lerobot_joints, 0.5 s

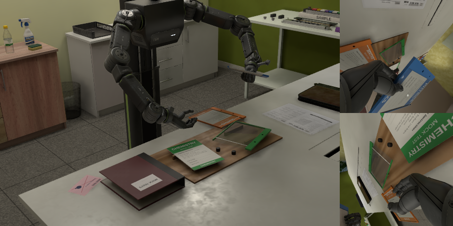R joints 64 46 -105 53 -1 56 -145, 566 -222 114, 3 99 16, 38 14 -91, 24, tips 12 21 105, 17 57 105, 3 57 105, -10 57 102, -23 59 92. L joints 62 52 -91 87 20 24 -131, 601 124 232, 49 -73 48, -22 43 87, 1, tips 13 -31 105, 18 -45 106, 4 -44 105, -11 -42 101, -23 -39 91. Torso joints 751. Base. Camera 1851 -1435 920, -70 59 -41, 65 76 -3
{"right_j1.pos": 63.5, "right_j2.pos": 45.9, "right_j3.pos": -104.9, "right_j4.pos": 53.5, "right_j5.pos": -1.3, "right_j6.pos": 56.2, "right_j7.pos": -144.9, "right_grip.pos": 29, "right_thumb_x.pos": 12.4, "right_thumb_y.pos": 21.2, "right_thumb_z.pos": 104.6, "right_index_x.pos": 17.4, "right_index_y.pos": 57.3, "right_index_z.pos": 105.3, "right_middle_x.pos": 3.4, "right_middle_y.pos": 57.5, "right_middle_z.pos": 105.3, "right_ring_x.pos": -10.4, "right_ring_y.pos": 57.4, "right_ring_z.pos": 102.3, "right_little_x.pos": -23.2, "right_little_y.pos": 59.2, "right_little_z.pos": 91.9, "left_j1.pos": 61.6, "left_j2.pos": 51.6, "left_j3.pos": -90.9, "left_j4.pos": 87.0, "left_j5.pos": 20.5, "left_j6.pos": 23.9, "left_j7.pos": -130.6, "left_grip.pos": 1, "left_thumb_x.pos": 12.6, "left_thumb_y.pos": -31.0, "left_thumb_z.pos": 104.8, "left_index_x.pos": 18.2, "left_index_y.pos": -45.0, "left_index_z.pos": 106.3, "left_middle_x.pos": 3.8, "left_middle_y.pos": -44.4, "left_middle_z.pos": 105.0, "left_ring_x.pos": -10.8, "left_ring_y.pos": -41.9, "left_ring_z.pos": 101.1, "left_little_x.pos": -22.9, "left_little_y.pos": -38.9, "left_little_z.pos": 90.9, "t1.pos": 751.3, "forward.pos": 0.0, "left.pos": 0.0, "turn_left.pos": 0.0}

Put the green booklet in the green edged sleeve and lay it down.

{"right_j1.pos": 63.6, "right_j2.pos": 46.0, "right_j3.pos": -105.0, "right_j4.pos": 53.6, "right_j5.pos": -1.3, "right_j6.pos": 56.2, "right_j7.pos": -144.9, "right_grip.pos": 29, "right_thumb_x.pos": 12.3, "right_thumb_y.pos": 21.3, "right_thumb_z.pos": 104.6, "right_index_x.pos": 17.4, "right_index_y.pos": 57.2, "right_index_z.pos": 105.3, "right_middle_x.pos": 3.4, "right_middle_y.pos": 57.4, "right_middle_z.pos": 105.4, "right_ring_x.pos": -10.4, "right_ring_y.pos": 57.6, "right_ring_z.pos": 102.3, "right_little_x.pos": -23.3, "right_little_y.pos": 59.3, "right_little_z.pos": 91.9, "left_j1.pos": 27.0, "left_j2.pos": 59.8, "left_j3.pos": -55.6, "left_j4.pos": 110.2, "left_j5.pos": 17.3, "left_j6.pos": -6.2, "left_j7.pos": -141.4, "left_grip.pos": 0, "left_thumb_x.pos": 13.7, "left_thumb_y.pos": -74.0, "left_thumb_z.pos": 76.8, "left_index_x.pos": 13.6, "left_index_y.pos": -14.8, "left_index_z.pos": 87.5, "left_middle_x.pos": 3.9, "left_middle_y.pos": -41.1, "left_middle_z.pos": 103.7, "left_ring_x.pos": -9.6, "left_ring_y.pos": -36.4, "left_ring_z.pos": 98.1, "left_little_x.pos": -22.2, "left_little_y.pos": -37.3, "left_little_z.pos": 90.3, "t1.pos": 751.3, "forward.pos": 0.0, "left.pos": 0.1, "turn_left.pos": 0.0}
